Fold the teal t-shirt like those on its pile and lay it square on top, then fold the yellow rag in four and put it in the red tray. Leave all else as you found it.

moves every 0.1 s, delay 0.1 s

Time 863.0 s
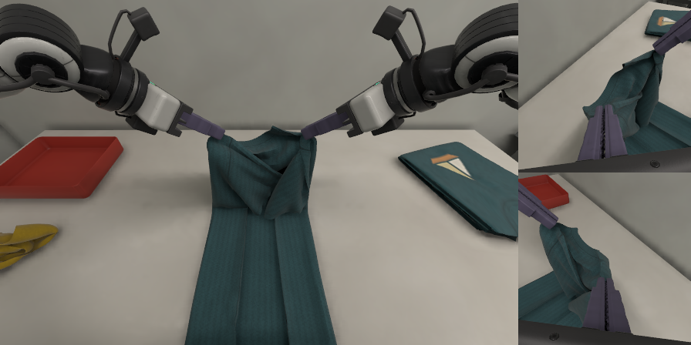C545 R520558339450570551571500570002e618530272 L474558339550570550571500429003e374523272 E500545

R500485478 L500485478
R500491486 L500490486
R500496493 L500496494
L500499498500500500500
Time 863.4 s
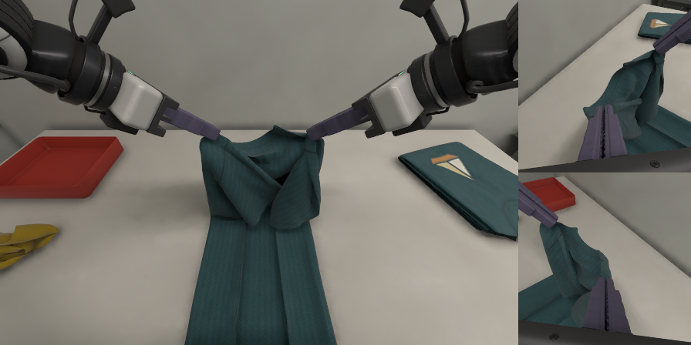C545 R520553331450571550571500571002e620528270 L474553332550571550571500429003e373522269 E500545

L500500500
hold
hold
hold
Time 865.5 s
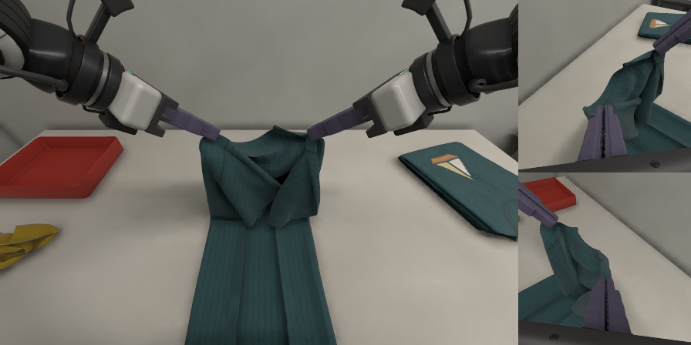C545 R520553332450571550571500571002e620528270 L474553332550571550571500429003e373522269 E500545

hold
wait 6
R500499501 L500499501
B499500500
R500500502 L500500502 B497500500
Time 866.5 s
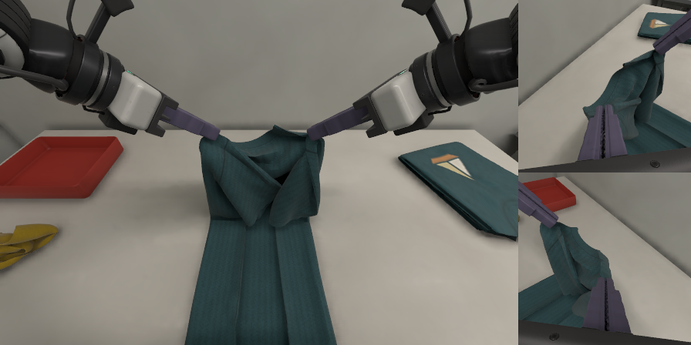C545 R520553332450571550571500571002e620528270 L474553333550571550571500429003e373521269 E500545

R500500503 L500500503 B496500500
R500500504 L500500504 B496500500
R500500505 L500500505 B496500500
R500500506 L500500506 B495500500
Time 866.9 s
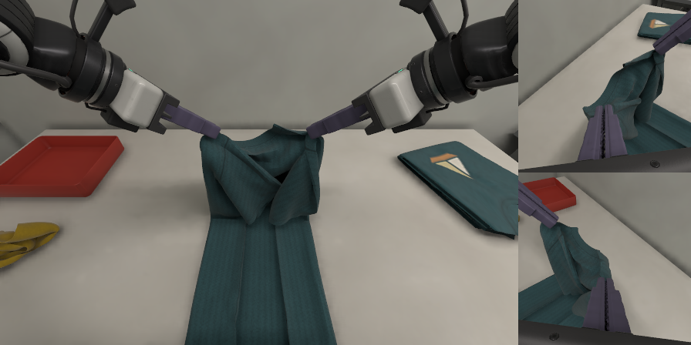C545 R520553333450571550571500571002e619528270 L474553334550571550571500429003e374522270 E500545

R500500506 L500500506 B494500500
R500500507 L500500507 B492500500
R500500508 L500500508 B492500500
R500500508 L500499508 B491500500
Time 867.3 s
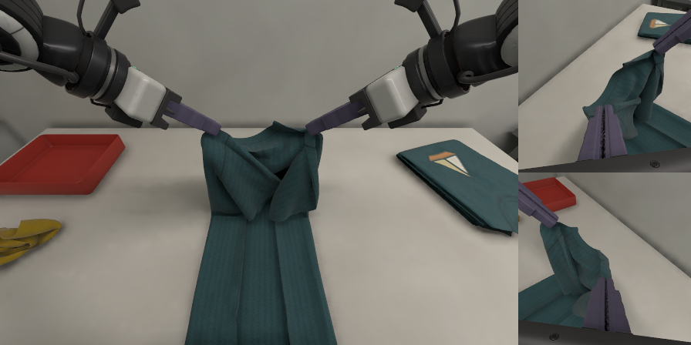C545 R520553336450571550571500571002e618529271 L474553337550571550571500429003e374522271 E500545

R500500510 L500500509 B491500500
R500500510 L500500510 B490500500
R500500511 L500500511 B489500500
R500500511 L500500512 B488500500
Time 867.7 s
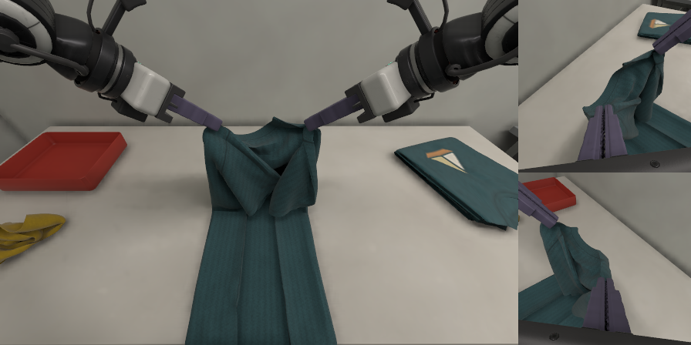C545 R520553341450571550571500571002e617529273 L474553341550571550571500429003e376522273 E500545

R500499512 L500499512 B488500500
R500499513 L500499513 B487500500
R500500514 L500500513e505498505 B487500500
R500500514 L500500513e505498505 B486500500
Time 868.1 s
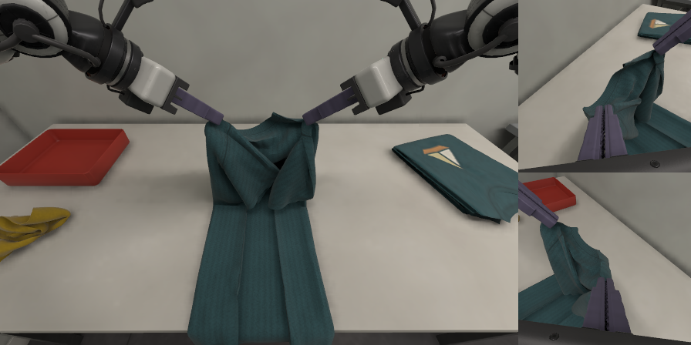C545 R520553346450571550571500571002e615529276 L474553347550571550571500429003e378522275 E500545

R500499514 L500499514e505498505 B485500500
R500499514 L500500515 B485500500
R500500515e495497505 L500500515 B485500500
R500500516 L500500516 B485500500
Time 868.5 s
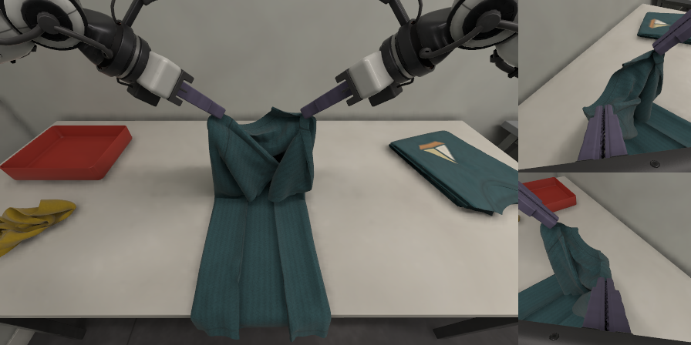C545 R520553353450571550571500571002e612529278 L474553353550571550571500429003e380522278 E500545

R500499516 L500500516 B484500500
R501500516 L500499516 B483500500
R500500516 L500500516 B483500500
R500499517 L500500517 B483500500
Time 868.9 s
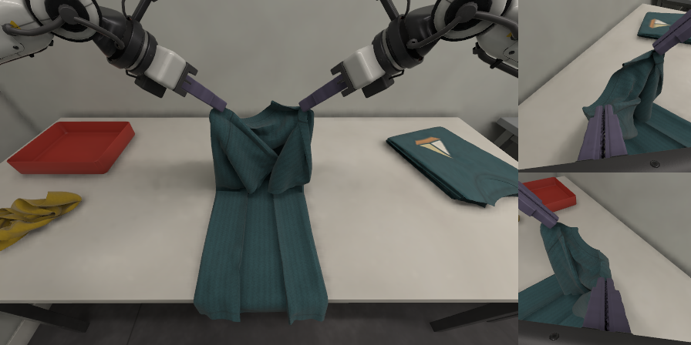C545 R520553360450571550571500571002e609529281 L474553360550571550571500429003e384522281 E500545

R500500517 L500500517 B483500500
R500500517 L500500517 B483500500
R500499517 L500499517 B483500500
R500499517 L500500517 B483500499
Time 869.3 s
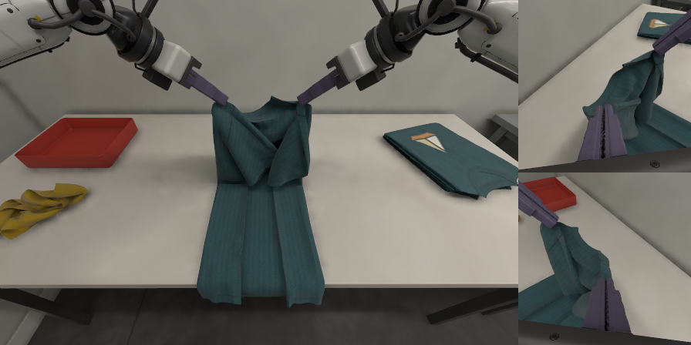C545 R520553367450571550571500571002e605529284 L474553368550571550571500429003e387523284 E500545

R501500517 L499500517 B483500499
R501500517 L500500517 B483500500
R500500517 L500499517 B483500501
R500500517 L500499517 B483500500
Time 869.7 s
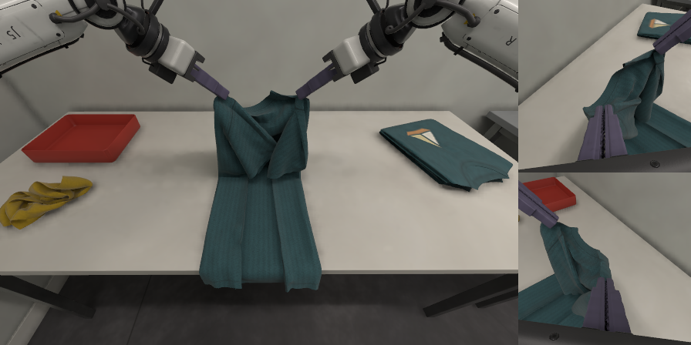C545 R520553375450571550571500571002e601529288 L474553375550571550570500429003e392523287 E500545

R500500517 L500500517 B483500500
R500500517 L500500517 B483500500
R500500516 L500500516 B484500500
R500500515 L499500515 B484500500
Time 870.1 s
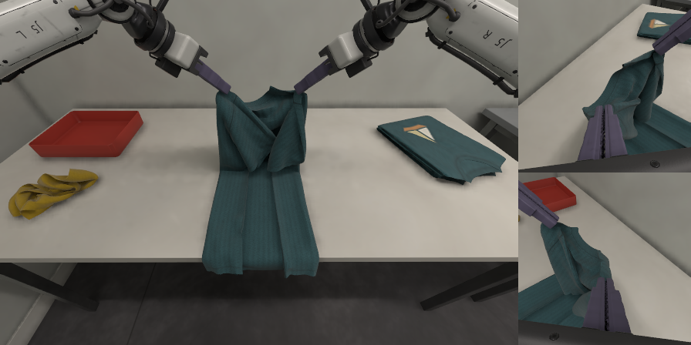C545 R520553382450571550571500571002e596529291 L474553383550571550571500429003e397524291 E500545

R501500516 L500500516 B484500500
R500499515 L500500515 B485500500
R500499515 L500499515 B486500500
R500500515 L500499515 B486500500
